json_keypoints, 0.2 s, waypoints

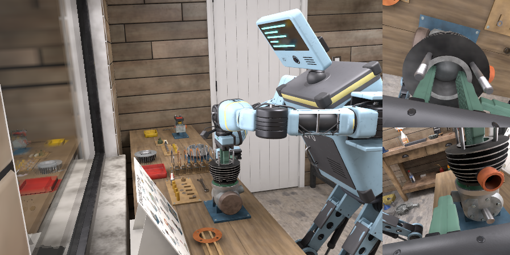R 384 -193 157, 3 98 -18, 100 -3 0, 0. L 463 -83 206, 0 -1 -100, -1 -100 1, 34. Base. Camera 840 1206 672, -18 -96 -23, -98 20 -6
{"right": {"points": [380.3, -311.3, 178.7, 373.9, -193.0, 157.2, 393.9, -193.6, 157.2]}, "left": {"points": [463.2, -82.0, 326.0, 463.2, -109.9, 206.3, 463.6, -56.4, 205.8]}, "base": [0.0, 0.0, 0.000]}

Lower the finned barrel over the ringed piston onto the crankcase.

{"right": {"points": [380.8, -310.5, 179.3, 373.2, -192.4, 157.1, 393.5, -192.8, 157.3]}, "left": {"points": [462.5, -80.8, 326.0, 462.8, -123.0, 206.9, 464.0, -43.4, 205.3]}, "base": [-0.3, 0.2, 0.000]}
